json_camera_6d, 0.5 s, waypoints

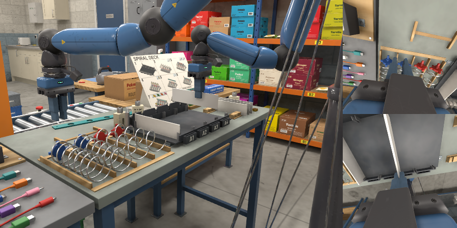R 109 -75 1114, 0 96 28, 63 -21 74, 3. L -348 5 890, -1 96 27, 63 -20 75, 17. Base. Camera 1219, 1 -96 -27
{"right": {"position": [0.109, -0.075, 1.114], "rotation": [-0.775, -0.175, 0.607, 0.632, -0.215, 0.745], "gripper": 0.003}, "left": {"position": [-0.348, 0.005, 0.890], "rotation": [-0.776, -0.175, 0.606, 0.631, -0.202, 0.749], "gripper": 0.017}, "base": [0.000, 0.000, 0.000]}

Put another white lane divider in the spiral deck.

{"right": {"position": [0.029, -0.031, 1.068], "rotation": [-0.775, -0.176, 0.607, 0.632, -0.208, 0.747], "gripper": 0.000}, "left": {"position": [-0.348, 0.006, 0.890], "rotation": [-0.776, -0.175, 0.606, 0.631, -0.203, 0.749], "gripper": 0.017}, "base": [0.000, 0.000, 0.000]}
